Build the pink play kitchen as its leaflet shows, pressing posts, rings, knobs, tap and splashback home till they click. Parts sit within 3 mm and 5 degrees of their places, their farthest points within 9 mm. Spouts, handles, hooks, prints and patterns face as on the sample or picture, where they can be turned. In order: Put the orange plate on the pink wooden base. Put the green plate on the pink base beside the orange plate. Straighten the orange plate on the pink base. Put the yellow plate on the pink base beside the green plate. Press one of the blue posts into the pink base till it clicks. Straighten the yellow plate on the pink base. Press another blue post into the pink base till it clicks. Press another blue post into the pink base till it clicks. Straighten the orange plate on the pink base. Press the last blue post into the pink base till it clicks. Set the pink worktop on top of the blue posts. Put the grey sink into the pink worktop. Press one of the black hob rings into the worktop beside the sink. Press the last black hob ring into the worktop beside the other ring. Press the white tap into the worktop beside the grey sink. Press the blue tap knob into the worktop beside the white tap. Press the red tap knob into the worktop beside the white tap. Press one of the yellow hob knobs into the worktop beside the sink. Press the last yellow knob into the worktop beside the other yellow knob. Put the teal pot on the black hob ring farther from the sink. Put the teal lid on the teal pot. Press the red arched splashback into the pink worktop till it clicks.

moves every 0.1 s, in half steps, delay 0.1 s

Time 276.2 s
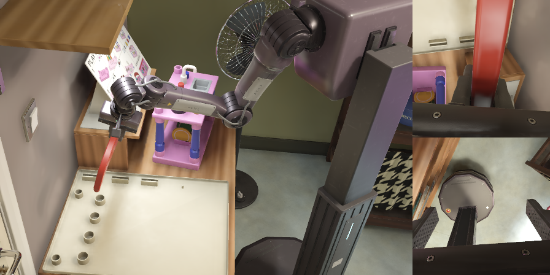C539 R600693657500600500585500553110e672609660 L450725529478593529404474512018e538707545

L553484589506502497500
L548482594508500495500
L540482596507500493500
L536482597505500493500
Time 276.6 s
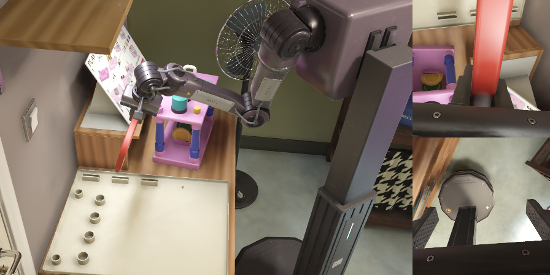C539 R600693657500600500585500553110e672609660 L462722549479592533404474511018e552709550

L534482597505498491500
L536482597505498489500
L534484597505498489500
L534488597503498492500
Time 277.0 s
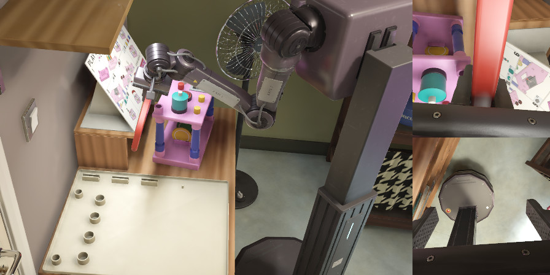C539 R600693657500600500585500553110e672609660 L468719568484592535403479510018e557710548

L532490597501500492500
L530492597501502490500
L528494598499504490500
L526496598497506492500
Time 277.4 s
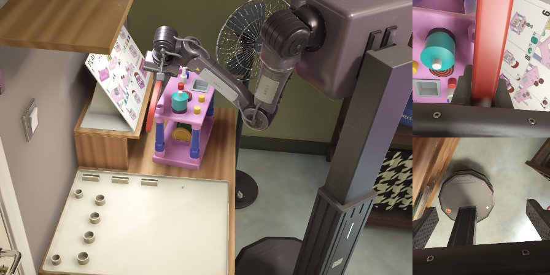C539 R600693657500600500585500553110e672609660 L476717593491593536401487509018e555710549

L522496598497508490500
L518498599495508490500
L515498591495510492500
L512500579495510494500
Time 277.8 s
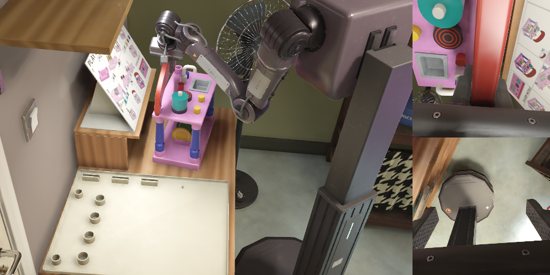C539 R600693657500600500585500553110e672609660 L481717615500595533401495514018e548707555

L508498558495508494500
L506498536498506496500
L501496514
L500496502
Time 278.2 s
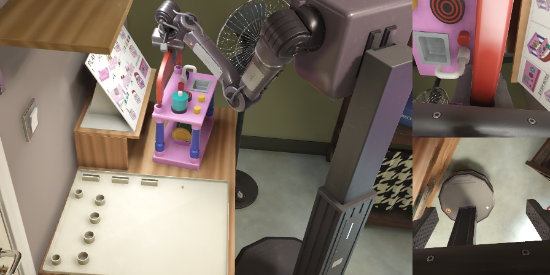C539 R600693658500600500585500553110e673609660 L483717628506596529402500520018e543703562

hold
hold
hold
hold
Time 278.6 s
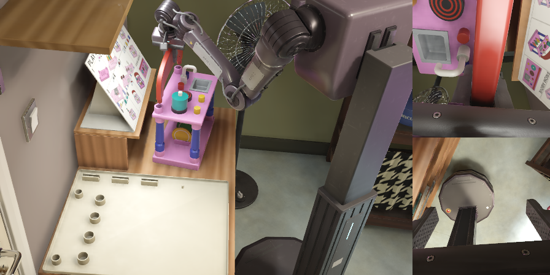C539 R600693657500600500585500553110e673609660 L483717630506595529402500521018e543703563

L500500496
hold
hold
hold
L500510498
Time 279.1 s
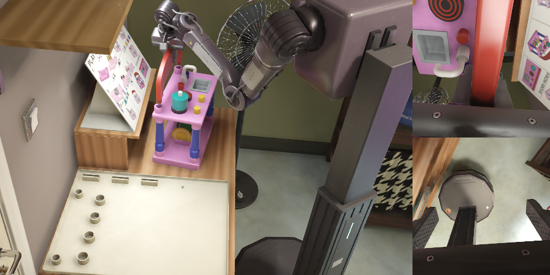C539 R600693657500600500585500553110e673609660 L483717629506595529402500521018e543703563

L500524498
L502530498
L502528498
L502520498
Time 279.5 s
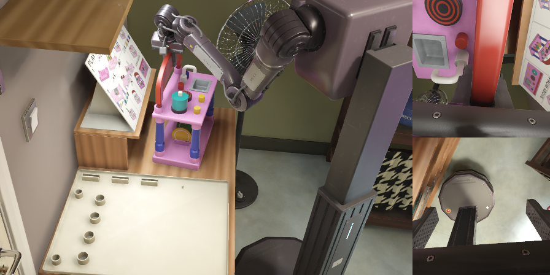C539 R600693657500600500585500553110e673609660 L483722629506595529402500521018e545704562

L502516498
L502516498
L502518496
R500500498 L502526496
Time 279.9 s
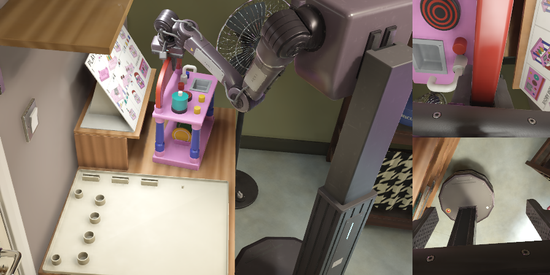C539 R600693657500600500585500553110e673609660 L482725629506595529402500521018e546704562

L502532496
L502532496
hold
hold
L504514496
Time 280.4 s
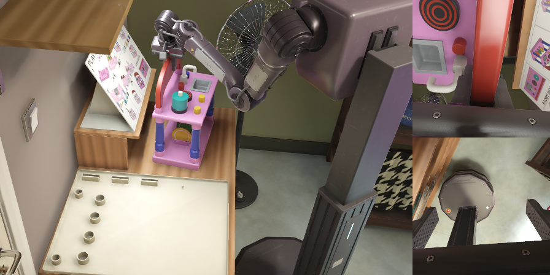C539 R601693657500600500585500553110e672609661 L482726629506595529402500521018e546704563

L504500498500500500511
L504498498
hold
L504496496
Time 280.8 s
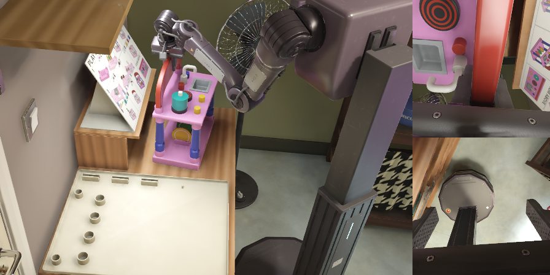C539 R600693658500600500585500553110e672609660 L482726629506595529402500521018e546704562

hold
hold
L500496500
L501482506506500499500
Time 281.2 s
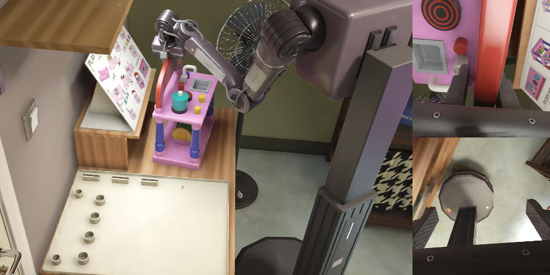C539 R600693657500600500585500553110e673609660 L483725629506595529402500521029e546704562

L503460512514500497500
L508434521521500494500
L509414531528500495540
L509408533530500495540
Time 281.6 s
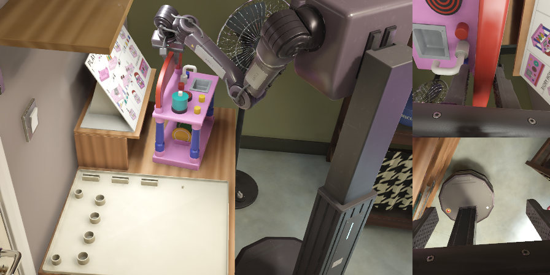C539 R600693657500600500585500553110e672609660 L483717632508592538402500521029e547702566

L509406533529502493540
L509406533529500493540e510462557
L507414529527500493540e507464550
L506434521522500496528e495474533
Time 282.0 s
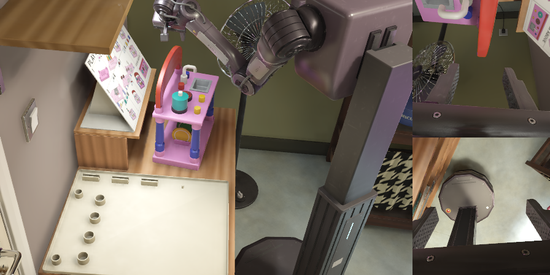C539 R600693657500600500585500553110e672609660 L485699639512582556402500521054e550696578

L505456514514500497500
L502476504506500499500
hold
hold
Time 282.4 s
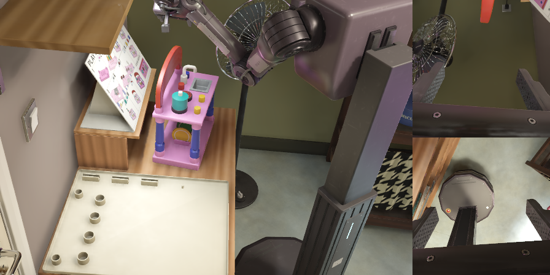C539 R600693657500600500585500553110e672609660 L486686644514573567402500521089e550692582

hold
hold
hold
hold
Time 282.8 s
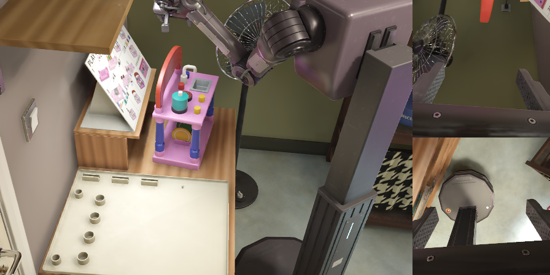C539 R600693657500600500585500553110e672609660 L486686644514573567402500521089e550692582

hold
hold
hold
hold
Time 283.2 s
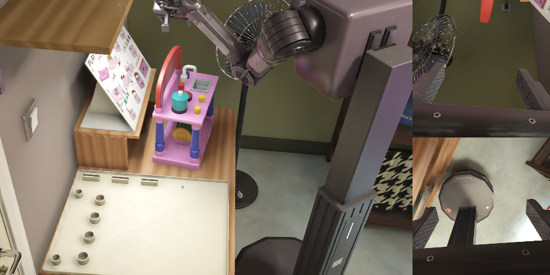C539 R600693657500600500585500553110e673609660 L486686644514573567402500521089e550692582

done
